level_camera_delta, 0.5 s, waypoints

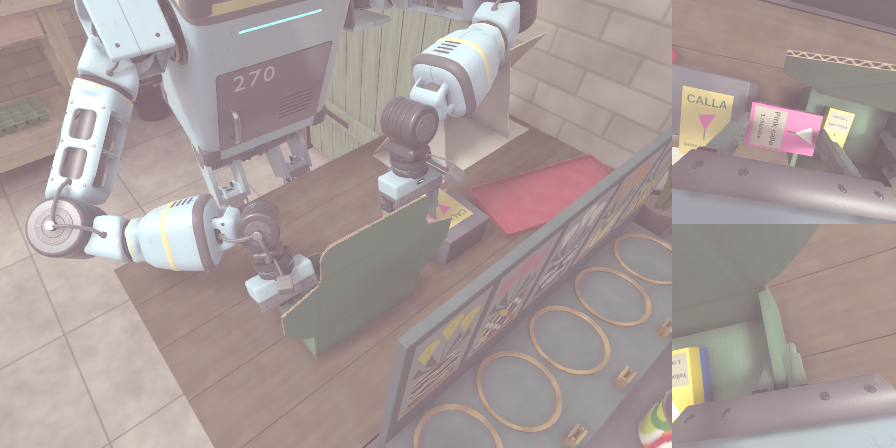R -70 715 419, 27 88 -38, -82 0 -58, 9. L 141 612 576, 12 98 -17, -80 0 -59, 89. Base. Camera 736, 0 73 69, 100 0 0

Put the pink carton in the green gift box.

R500500500499499500491 L407522444500501500498 B499500500
